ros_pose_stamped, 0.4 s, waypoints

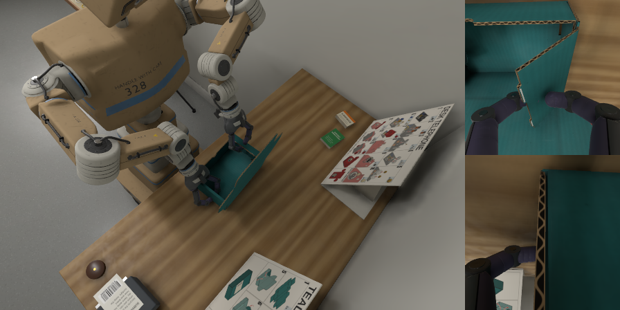R 510 -124 853, 64 4 -77, -4 100 2, 4, tips 0 -11 129, 0 10 128. L 482 61 955, 47 0 -88, -4 100 -2, 4, tips 0 11 128, 0 -10 134. Base. Camera 694 -359 1755, -24 40 -88, 76 64 8
right_pose: {position: {x: 0.5100, y: -0.1238, z: 0.8529}, orientation: {x: -0.017, y: 0.940, z: 0.016, w: 0.341}}
right_gripper: {position: 0.0045}
right_thumb: {thumb_x: 0.0000, thumb_y: -0.0108, thumb_z: 0.1292}
right_index: {index_x: 0.0000, index_y: 0.0103, index_z: 0.1284}
left_pose: {position: {x: 0.4821, y: 0.0607, z: 0.9548}, orientation: {x: -0.024, y: 0.970, z: -0.004, w: 0.241}}
left_gripper: {position: 0.0044}
left_thumb: {thumb_x: 0.0000, thumb_y: 0.0111, thumb_z: 0.1280}
left_index: {index_x: 0.0000, index_y: -0.0099, index_z: 0.1342}
base: {forward: 0.0000, left: 0.0000, turn_left: 0.000}

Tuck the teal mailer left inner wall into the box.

right_pose: {position: {x: 0.5110, y: -0.1241, z: 0.8433}, orientation: {x: -0.020, y: 0.933, z: 0.017, w: 0.359}}
right_gripper: {position: 0.0000}
right_thumb: {thumb_x: 0.0000, thumb_y: -0.0045, thumb_z: 0.1260}
right_index: {index_x: 0.0000, index_y: 0.0034, index_z: 0.1245}
left_pose: {position: {x: 0.4826, y: 0.0603, z: 0.9545}, orientation: {x: -0.024, y: 0.970, z: -0.013, w: 0.240}}
left_gripper: {position: 0.0000}
left_thumb: {thumb_x: 0.0000, thumb_y: 0.0041, thumb_z: 0.1270}
left_index: {index_x: 0.0000, index_y: 0.0081, index_z: 0.1191}
base: {forward: 0.0004, left: 0.0002, turn_left: 0.000}
